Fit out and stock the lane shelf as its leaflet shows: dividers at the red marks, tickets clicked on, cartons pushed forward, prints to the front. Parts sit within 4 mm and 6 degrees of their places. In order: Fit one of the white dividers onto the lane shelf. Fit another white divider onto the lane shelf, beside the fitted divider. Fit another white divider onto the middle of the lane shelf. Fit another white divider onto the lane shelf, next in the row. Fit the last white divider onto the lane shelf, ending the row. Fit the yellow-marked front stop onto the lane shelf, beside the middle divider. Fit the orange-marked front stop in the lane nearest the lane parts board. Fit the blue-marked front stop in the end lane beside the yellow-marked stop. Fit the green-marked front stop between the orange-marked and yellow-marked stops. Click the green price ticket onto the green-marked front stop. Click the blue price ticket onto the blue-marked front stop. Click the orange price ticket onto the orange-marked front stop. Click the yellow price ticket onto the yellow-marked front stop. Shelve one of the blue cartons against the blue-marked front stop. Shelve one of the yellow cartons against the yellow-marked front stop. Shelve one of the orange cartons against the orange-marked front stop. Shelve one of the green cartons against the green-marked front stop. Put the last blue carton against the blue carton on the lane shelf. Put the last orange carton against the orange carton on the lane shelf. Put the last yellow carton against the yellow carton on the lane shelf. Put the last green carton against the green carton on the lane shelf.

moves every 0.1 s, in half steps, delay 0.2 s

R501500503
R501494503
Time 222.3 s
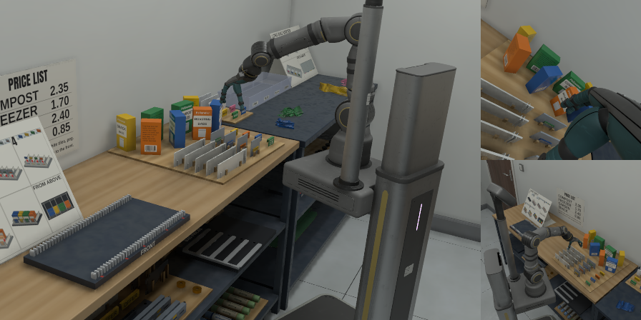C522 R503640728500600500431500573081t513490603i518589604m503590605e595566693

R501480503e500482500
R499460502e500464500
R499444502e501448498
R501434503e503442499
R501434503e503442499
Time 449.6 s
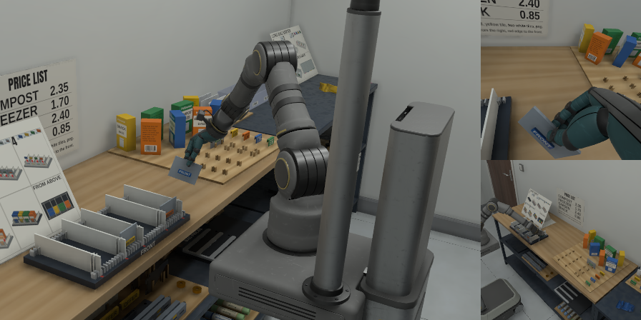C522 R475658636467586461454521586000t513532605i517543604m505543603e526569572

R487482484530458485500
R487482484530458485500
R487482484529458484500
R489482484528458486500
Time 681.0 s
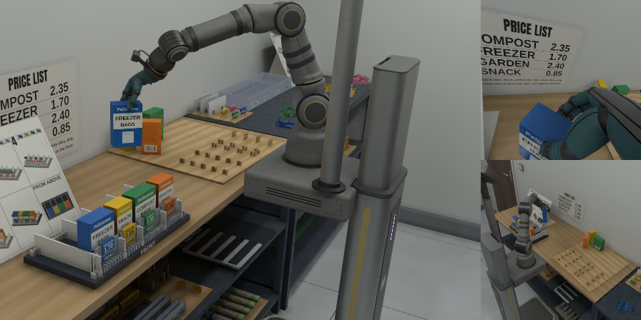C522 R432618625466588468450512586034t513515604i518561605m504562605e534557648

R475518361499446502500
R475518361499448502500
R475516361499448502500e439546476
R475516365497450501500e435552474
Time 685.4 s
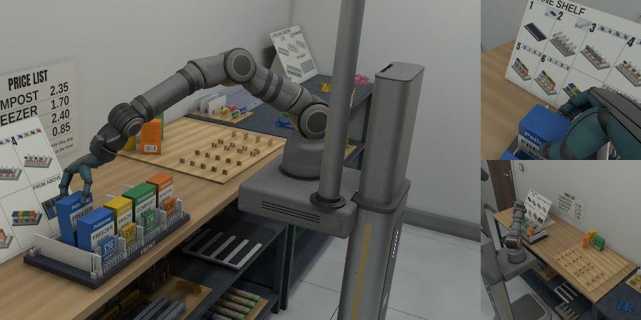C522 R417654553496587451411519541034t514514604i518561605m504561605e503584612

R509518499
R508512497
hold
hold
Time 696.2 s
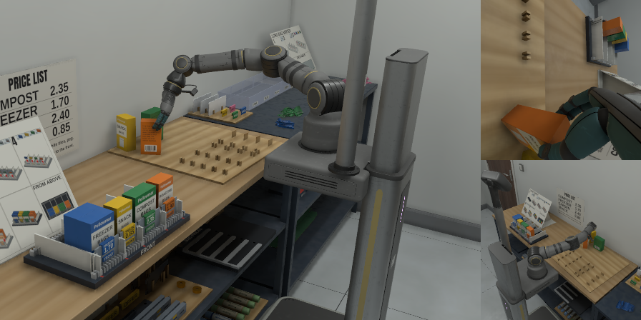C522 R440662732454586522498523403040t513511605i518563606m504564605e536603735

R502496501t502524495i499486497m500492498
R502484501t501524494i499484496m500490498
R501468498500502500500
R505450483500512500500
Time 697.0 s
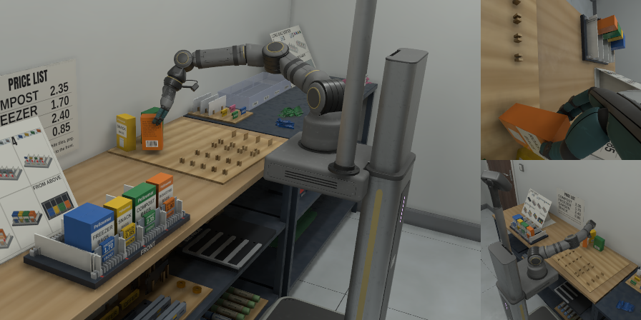C522 R441655729456586525491523403035t513515604i517563605m503563606e539595735

R522474423497550501500
R523476425497550501500
R522474424498550499500
R522474424500552500500
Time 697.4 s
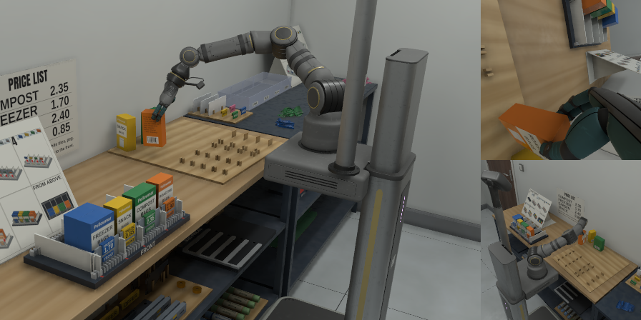C522 R444650718464586536465524409035t513515604i518563605m503563606e544581729

R521474422500552500500
R520474424500552500500
R522474424500552500500
R521472426499552502500
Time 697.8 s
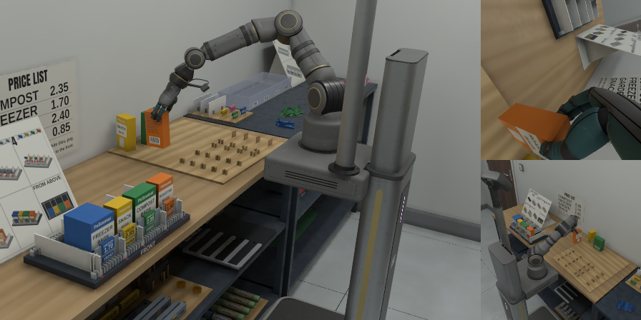C522 R448647706475586545442524422035t513515604i518563605m503563606e544568715

R519470425499552502500
R519470425499552502500
R519470425499552502500
R518472427499552502500
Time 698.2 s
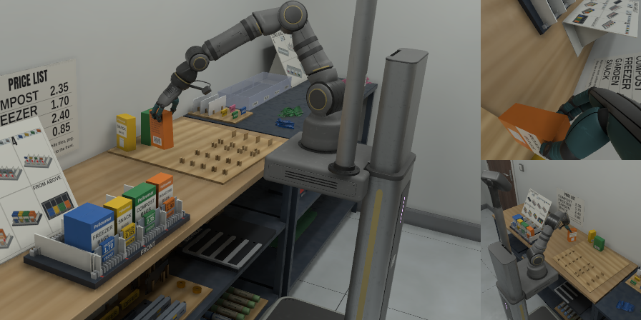C522 R451643694488586550423524441035t513515604i518563605m503563606e545560699

R518472427499554502500e495496452
R518472427500554500500
R518472427500554500500
R518472427500552500500
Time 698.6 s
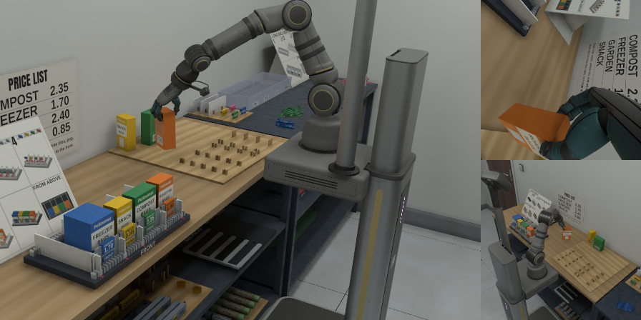C522 R455639683502586551410523464035t513515604i518563605m503563606e545559690

R520474428500552500500
R520474428500552500500
R520474428500552500500
R520474428500552500500
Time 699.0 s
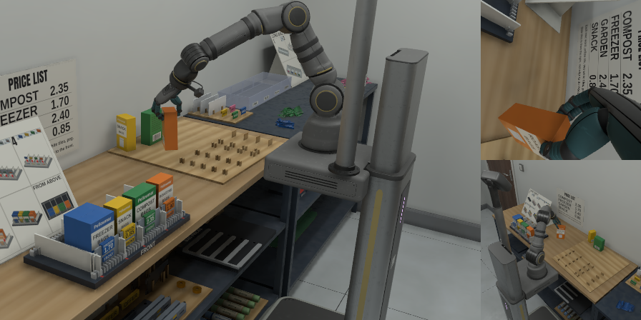C522 R458635671516586548403523491035t513515604i518563605m503563606e541561684

R520474428500552500500m500490496
R521474431500552500500
R521474431500552500500
R520474433500550500500
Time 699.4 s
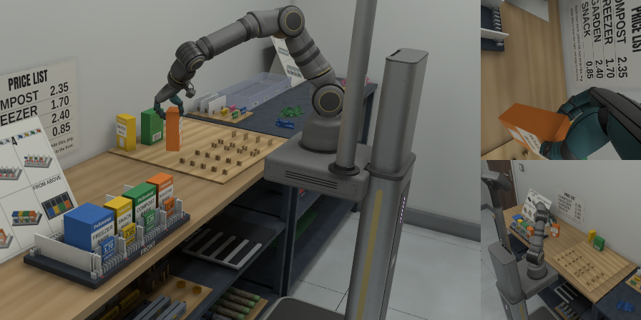C522 R461631660529586542404523518035t513515604i518563605m503563605e536564678

R519476434500548500500
R517480444500540500500
R514484458502532501500
R508488475
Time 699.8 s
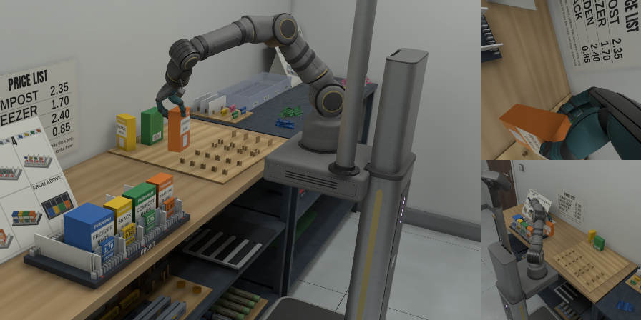C522 R464627648539586532413523543035t513515604i518563605m503563605e532570671

R506494487501510498500
hold
hold
R501498503500500500500
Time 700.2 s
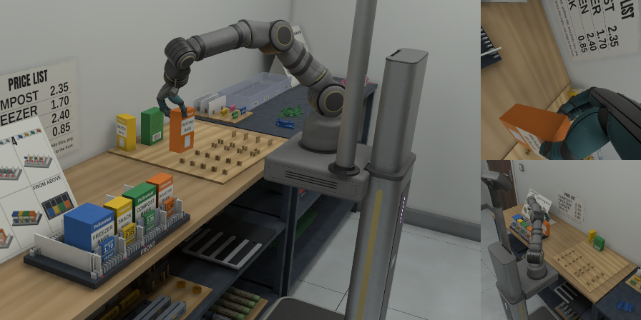C522 R466625644542586528418523553035t513515604i518563605m503563605e530572668

hold
hold
hold
B500508500
B500521500
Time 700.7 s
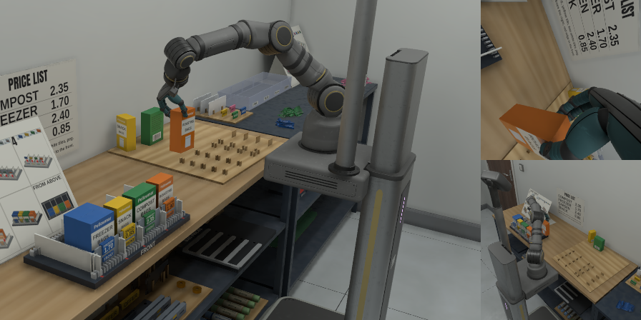C522 R466625644542586528418523553035t513515604i518563605m503563605e530572668

B500536499
R496502494 B500548499
B500556499
B500560499
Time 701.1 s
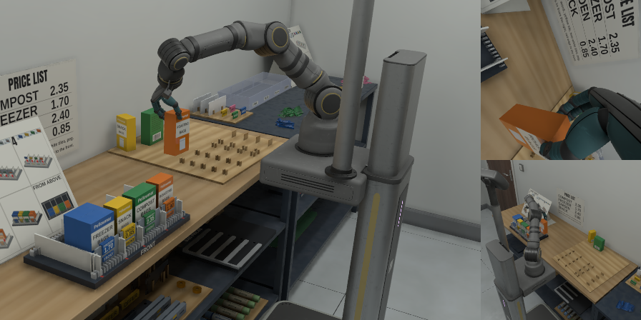C522 R460625632542586528418523553035t513515604i518563605m503563605e524572656

B500559499
B500554499
B500545499
B500532500
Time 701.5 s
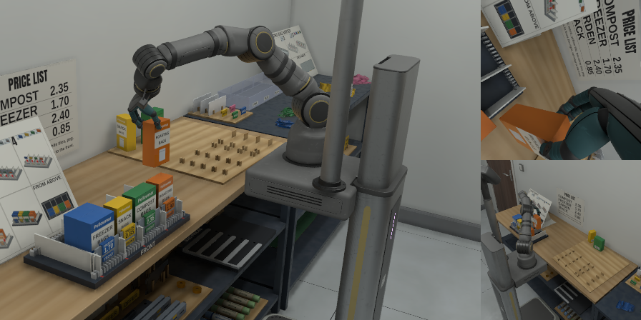C522 R449626610543586528418523553035t513515604i518563605m503563605e514572634

B500517500
hold
hold
hold
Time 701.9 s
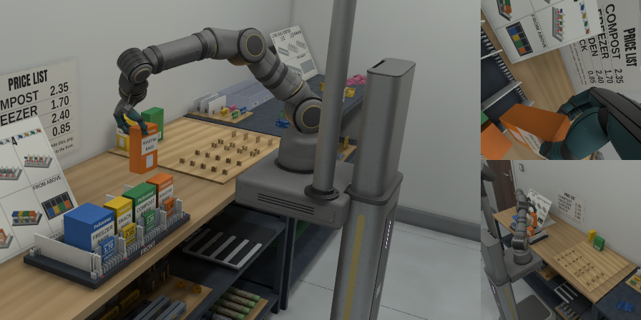C522 R445625602543586528418523553035t513515604i518563605m503563605e510572626

Rt500523494m501490497
hold
hold
R499500502
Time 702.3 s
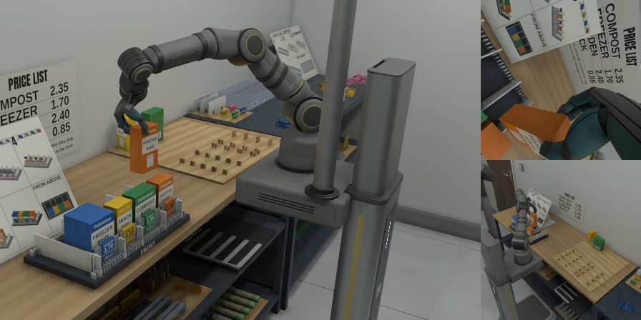C522 R445626602543586528418523553035t512515604i518562605m504563605e510572626

R493510506499498493500
R486526507500496485500
R481546509500496480500
R482566507500496480500
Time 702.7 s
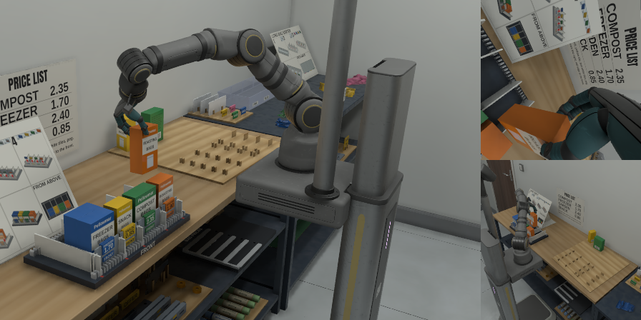C522 R444627603545585528419525552035t511515604i518562605m504563605e508574626

R489578506
R496582505t502523495
R500570504
R501556503
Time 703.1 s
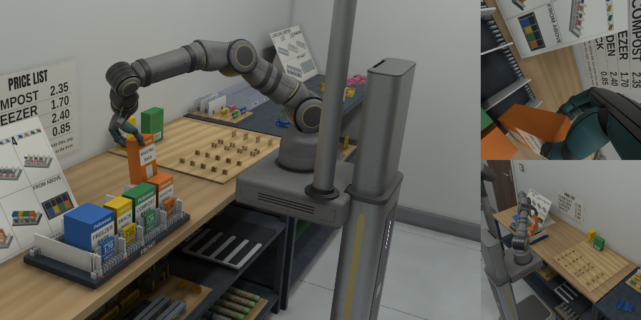C522 R442638604551581529420532551035t511515604i518562605m504563605e504580624

R502544501
R502538501500500500500
R502546501t503523494i499485497
R501554503
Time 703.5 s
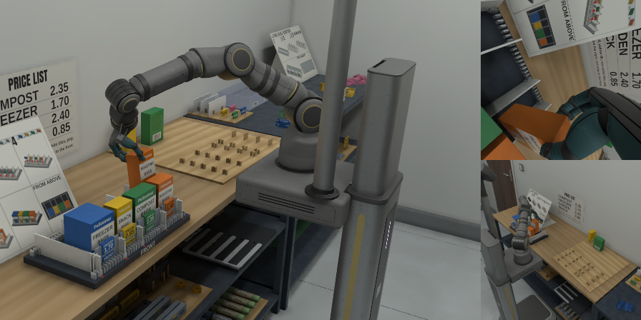C522 R442646604551581529420532551035t511514605i518562605m504563605e502582624

R499558502
R502554501
R504542500
R509528499
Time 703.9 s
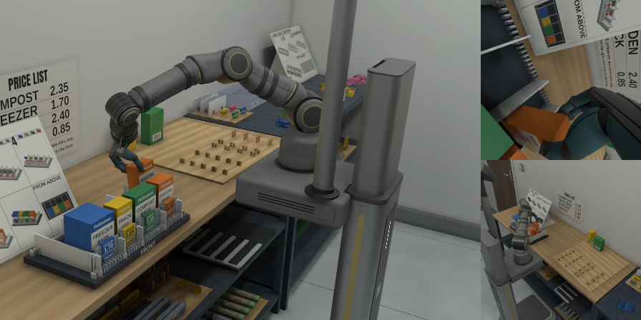C522 R442655604552580529420533551035t513515604i517563606m504563605e501585624

R510518498
R507512499
R505508498
hold
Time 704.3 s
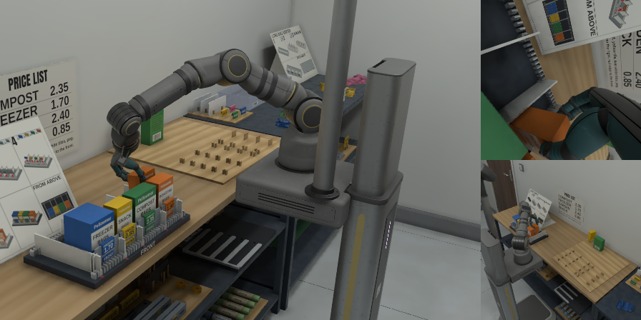C522 R444659603552581529420532551035t513515604i517563606m504563605e501586623

hold
hold
Rt501518497i500488498m500492498
R501500503t500506499i500496499m500497499
Rt500499500i500501500m500501500
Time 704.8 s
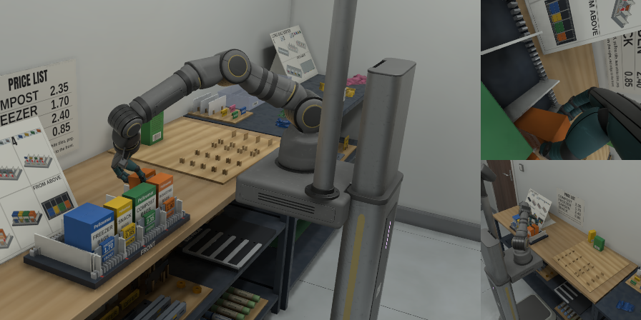C522 R444659603552581529420532551035t513514604i517562606m504562605e501586623

Rt500499500i500502500m500502500
Rt500499500i500502500m500502500
Rt500499500i500502500m500503500
Rt501496500i500506500m500505500
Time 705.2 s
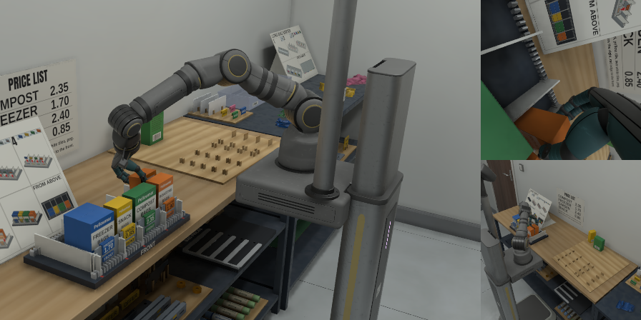C522 R444659603552581529420532551040t512512605i517565606m504564605e501586623

Rt500495500i500506500m500506500
Rt500496500
Rt500498500
hold
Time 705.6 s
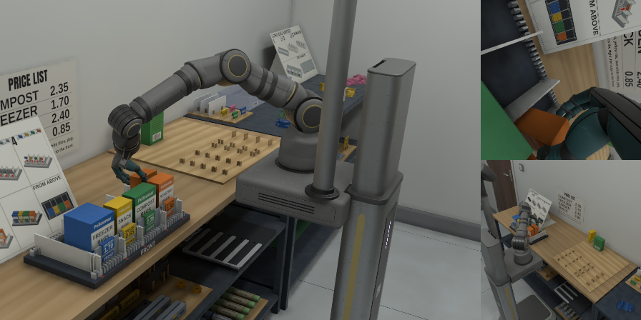C522 R444659603552581529420532551050t513508605i517571606m503570605e501586623

R499488502i501500500
R499476502
R499462502
R501452503
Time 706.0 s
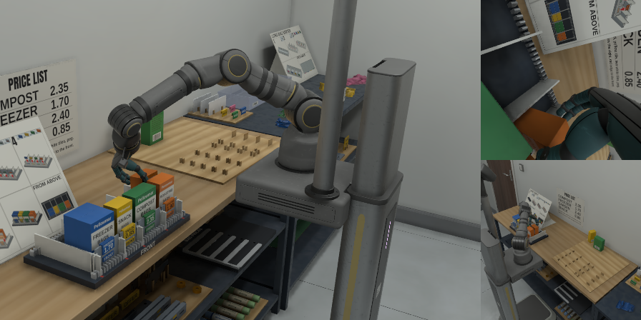C522 R444658603552581529420532551051t513507605i518571606m503571605e501585623

R501448503
R501454503
R501468503
Rt500501500
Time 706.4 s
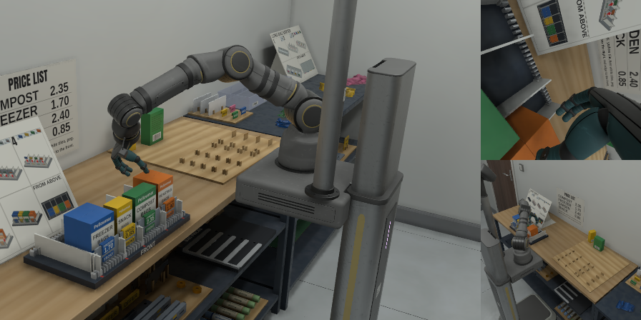C522 R444651603551581529420532551051t513507605i518571606m503571605e502583624

hold
hold
hold
R496494520498506504500
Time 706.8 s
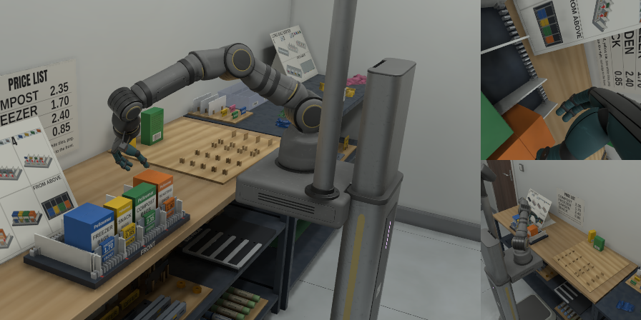C522 R444649603552581529420533551051t513508605i518571606m503571605e503582624

R491490542498514510500
R483482580498526521500e513464547
R478476612496538531500
R472472640496548540500
R469468659494554545500
